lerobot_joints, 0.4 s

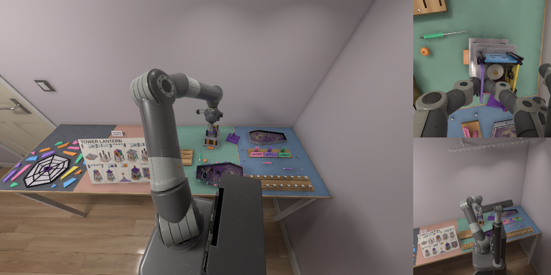R joints 58 41 -45 95 20 62 -43, 65 -603 190, 1 -9 -100, 0 -100 9, 0, tips 0 -13 175, 30 95 176, 0 9 178, -30 97 176. Torso joints 813. Base. Head -78 48. Camera -44 80 858, 14 -65 -74, -98 -21 0
{"j1.pos": 58.0, "j2.pos": 41.4, "j3.pos": -44.5, "j4.pos": 95.0, "j5.pos": 19.8, "j6.pos": 62.3, "j7.pos": -42.7, "grip.pos": 0, "thumb_x.pos": 0.0, "thumb_y.pos": -12.8, "thumb_z.pos": 175.5, "index_x.pos": 30.3, "index_y.pos": 94.6, "index_z.pos": 176.0, "middle_x.pos": 0.0, "middle_y.pos": 8.9, "middle_z.pos": 177.8, "ring_x.pos": -30.3, "ring_y.pos": 97.5, "ring_z.pos": 175.6, "t1.pos": 812.9, "forward.pos": 0.0, "left.pos": 0.0, "turn_left.pos": 0.0, "pan.pos": -77.9, "tilt.pos": 48.0}

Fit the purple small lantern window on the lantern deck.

{"j1.pos": 59.0, "j2.pos": 43.5, "j3.pos": -42.7, "j4.pos": 96.0, "j5.pos": 23.0, "j6.pos": 58.7, "j7.pos": -43.1, "grip.pos": 2, "thumb_x.pos": 0.0, "thumb_y.pos": -16.2, "thumb_z.pos": 175.7, "index_x.pos": 30.3, "index_y.pos": 94.2, "index_z.pos": 176.1, "middle_x.pos": 0.0, "middle_y.pos": 12.2, "middle_z.pos": 178.1, "ring_x.pos": -30.3, "ring_y.pos": 97.7, "ring_z.pos": 175.5, "t1.pos": 813.0, "forward.pos": 0.0, "left.pos": 0.0, "turn_left.pos": 0.0, "pan.pos": -77.9, "tilt.pos": 48.0}
